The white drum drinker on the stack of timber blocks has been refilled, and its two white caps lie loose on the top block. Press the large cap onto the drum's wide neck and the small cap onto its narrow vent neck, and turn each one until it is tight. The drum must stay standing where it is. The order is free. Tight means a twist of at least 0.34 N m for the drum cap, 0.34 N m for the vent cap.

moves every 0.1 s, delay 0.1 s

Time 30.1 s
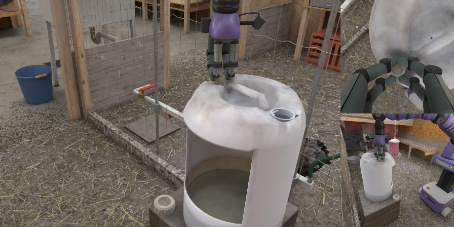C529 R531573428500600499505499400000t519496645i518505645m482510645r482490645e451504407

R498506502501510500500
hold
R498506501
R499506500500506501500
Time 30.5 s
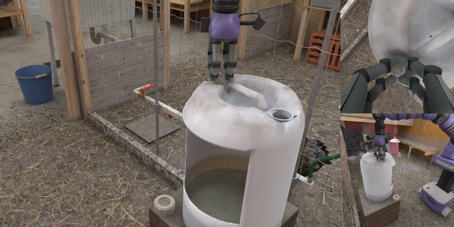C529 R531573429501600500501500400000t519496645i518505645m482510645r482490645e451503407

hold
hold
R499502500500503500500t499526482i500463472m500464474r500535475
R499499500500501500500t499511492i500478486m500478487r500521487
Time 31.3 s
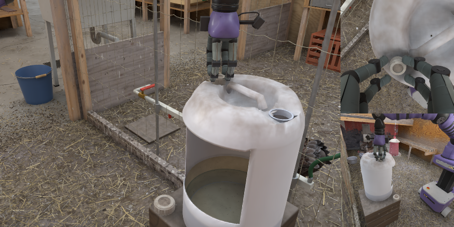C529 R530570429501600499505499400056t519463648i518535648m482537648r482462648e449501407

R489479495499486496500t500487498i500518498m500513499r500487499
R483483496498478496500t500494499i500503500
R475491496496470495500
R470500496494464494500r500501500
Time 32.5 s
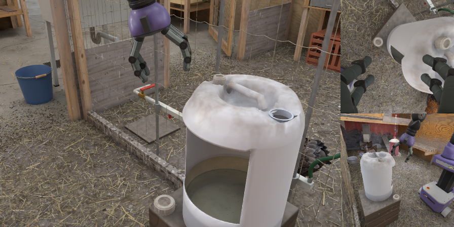C529 R495569423532595501594468509084t518450647i518550647m482551647r482450647e410463399

R485537497489460497500
R491547498488460497500
R496555499487461497500
R498558498486462497500
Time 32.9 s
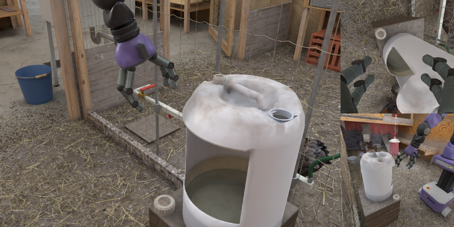C529 R490589422535594504568471567084t518450647i518550647m482551647r482450647e419466400

R500560498486463497500
R500560499487464498500
R501559499487465498500
R502559499488468498500
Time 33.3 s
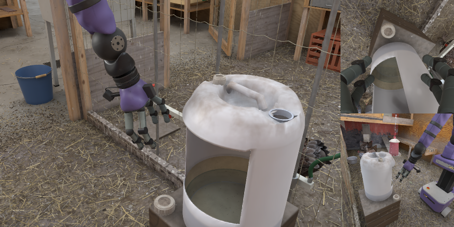C529 R490616422536593505520487597084t518450647i518550647m482551647r482450647e432483409

R503560499491475498500
R506559498494482498500
R508554498496488499500
R509548498497493500500
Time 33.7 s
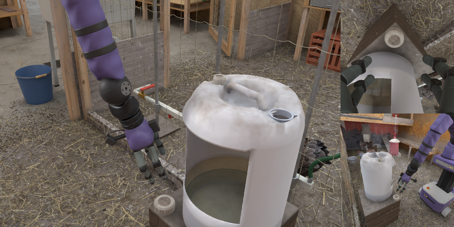C529 R493645421537593505488499599084t518450647i518550647m482551647r482450647e440506418

R507538498499496500500
R505527498500498499500
R503513499500499499500
R500503500
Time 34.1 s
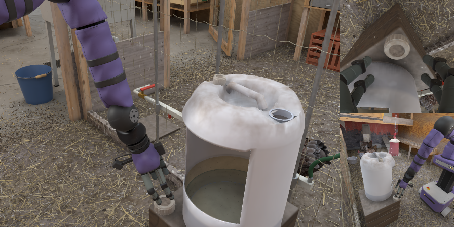C529 R495655421537593506485500599084t518450647i518550647m482551647r482450647e443519420

hold
hold
hold
hold
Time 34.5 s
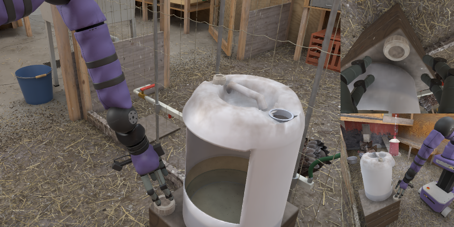C529 R495655421537593506485500599084t518450647i518550647m482551647r482450647e443519420

hold
R504500499
R505500499
R502500500
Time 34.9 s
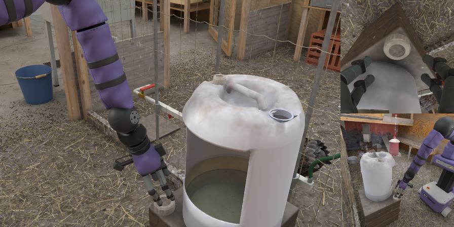C529 R496655420537593506485500599084t518450647i518550647m482551647r482450647e444519420

R499499501
hold
Rm500499500
R502505501500500499500t500504500i500496500m500495500r500505500
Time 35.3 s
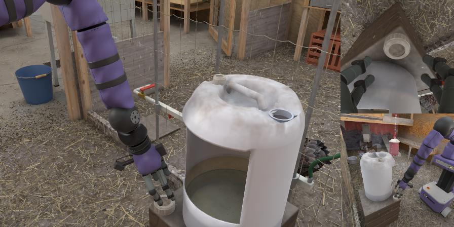C529 R496655421537593506485500599084t518450647i518550647m482550647r482450647e444519420

R504513501500500497500
R505520501500500495500t500504500i500495500m500495500r500505500
R506523501501500493500i500496500m500496500r500503500
R506522502501500493500
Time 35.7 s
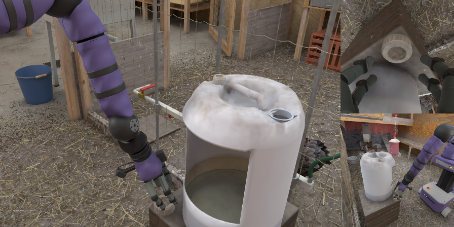C529 R499664422545589507485500599074t518455647i518545647m482544647r482456647e440530425

R505516501501500495500t500502500
R503509500501500497500t500501500i500495500m500495500r500506500
R501504501t500507500i500487499m500487499r500513499
R499501501t500501500i500501500m500501500r500499500
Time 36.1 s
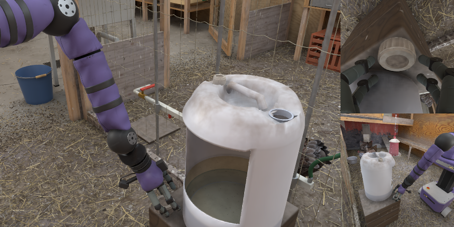C529 R500668421548588507485500599066t518457647i518539647m482539646r482461646e438537426

Ri500504500r500495500
R500499500
hold
Rt500499500
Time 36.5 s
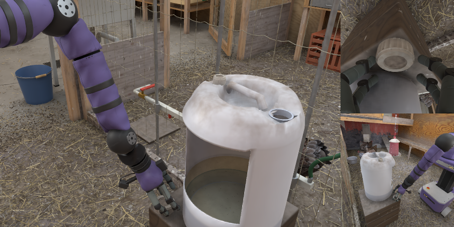C529 R500668422548587507485500599070t518457647i518543647m482543647r482457646e437537427

R499500499
hold
R500500499
hold
hold
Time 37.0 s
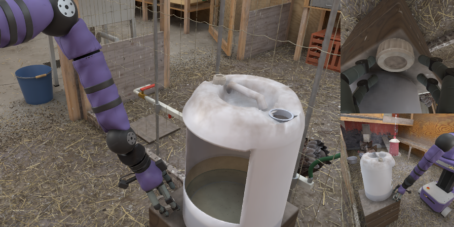C529 R500668422548588507485500599070t518457647i518543647m482543647r482457646e438537427

R499499500t500503500i500497500m500497500r500504500
Rt500505500i500495500m500495500r500505500
Rt500505500m500495500r500505500
R501500499t500505500i500495500m500495500r500505500
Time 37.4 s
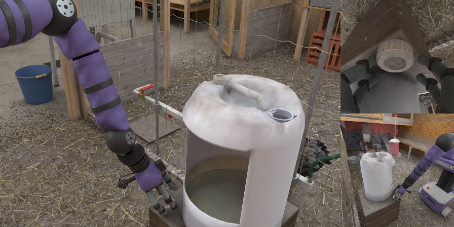C529 R499668422548587508485500599064t518460647i518540647m482540647r482460646e437537427

R502499499t500505500i500495500m500495500r500505500
Rt500507499i500490499m500490499r500510499
R500500500t500519495i500472493m500474493r500526493
Rt500529491i500459485m500462486r500538486
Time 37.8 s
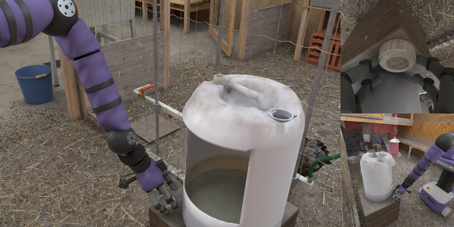C529 R500668422548587507485500599057t518464647i518537647m482532646r482469646e438537427

Rt500523493i500466489m500477492r500523492
Rt500515497i500476495m500501502r500499502
Rt500510498i500483497m500515507r500484507
Rt500507499i500488498m500518506r500482506
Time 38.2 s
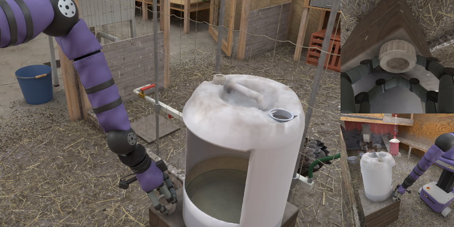C529 R500668421548587507486500599055t518465646i518536646m482510640r482490640e438537426

Rt500505500i500491499m500516504r500485504
Rt500503500i500494499m500512502r500489502
Rt500503499i500496499m500509501r500491501
R498500503t500502500i500498500m500507501r500493501
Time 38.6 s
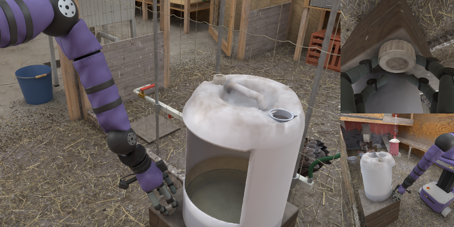C529 R500668421548587507485500599057t518463647i518536646m482530646r482471646e438537427

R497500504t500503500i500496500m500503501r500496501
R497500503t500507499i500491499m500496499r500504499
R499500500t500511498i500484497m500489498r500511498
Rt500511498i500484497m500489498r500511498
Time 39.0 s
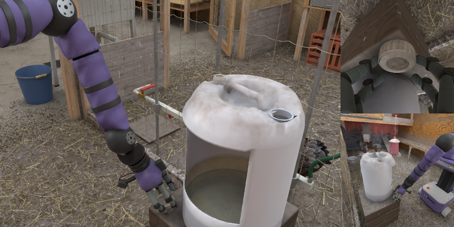C529 R499668423548587507485500599057t518464647i518536647m482530646r482470646e437537427

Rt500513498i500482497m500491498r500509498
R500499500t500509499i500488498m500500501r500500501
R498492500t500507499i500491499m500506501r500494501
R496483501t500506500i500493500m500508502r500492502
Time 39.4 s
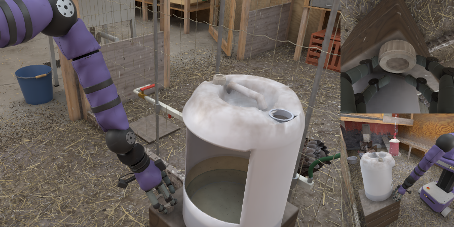C529 R499667422548588507485500599056t518464647i518536646m482524645r482477645e437536428

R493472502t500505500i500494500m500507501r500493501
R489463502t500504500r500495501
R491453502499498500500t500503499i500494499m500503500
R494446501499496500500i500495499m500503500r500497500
